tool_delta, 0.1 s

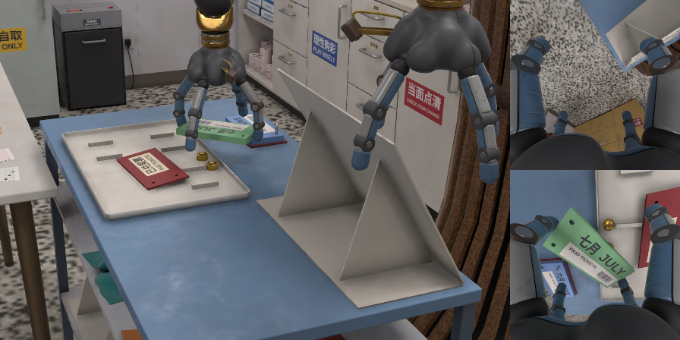R -76 612 1709, 2 100 1, -89 1 45, 164, tips 0 -94 179, 117 0 177, 0 89 179, -116 0 176. L 231 391 1036, 0 100 0, -50 0 87, 195, tips 0 110 179, 110 0 179, 0 -110 179, -110 0 179. Base. Camera 689, 0 38 92, 100 -1 0

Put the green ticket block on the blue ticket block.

R440503502500499525485t500524501i499500500m500466499r501500500 L500500500500500500500 B500500500
